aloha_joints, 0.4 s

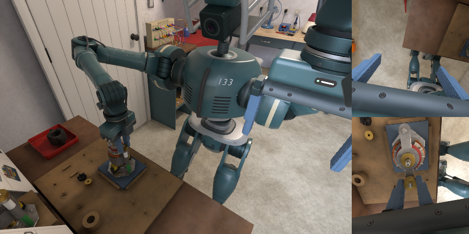R joints 112 46 -106 120 -76 83 -26, 378 -162 174, 0 0 -100, -99 -12 0, 23. L joints 156 43 -123 89 -45 109 -140, 380 258 448, 0 0 -100, 0 -100 0, 110. Torso joints 377. Base. Camera 635 229 640, -65 -45 -61, -58 82 1
[2.727, 0.744, -2.140, 1.553, -0.789, 1.894, -2.445, 1.00, 1.963, 0.803, -1.847, 2.103, -1.333, 1.444, -0.448, 0.21, 0.377, 0.000, 0.000, 0.000]

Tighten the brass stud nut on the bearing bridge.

[2.727, 0.746, -2.141, 1.558, -0.790, 1.890, -2.443, 1.00, 2.024, 0.792, -1.926, 2.102, -1.306, 1.390, 0.448, 0.12, 0.379, 0.000, 0.000, 0.000]
